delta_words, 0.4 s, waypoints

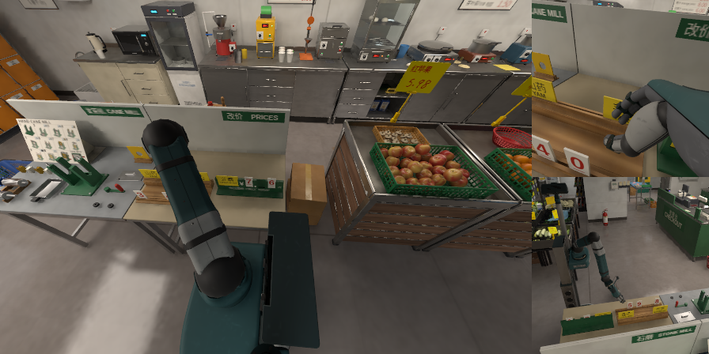R -420 762 596, -58 80 14, 11 -9 99, 29, tips 15 25 124, 23 69 126, 6 68 126. Base. Head -86 50. Camera 1710, 0 77 64, 100 0 0

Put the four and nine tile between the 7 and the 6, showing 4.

R left 126 down 36 near 16 tipnear 4 ccw 2 tipleft 13 open 1t500499500i500500500m500500500 B500500500
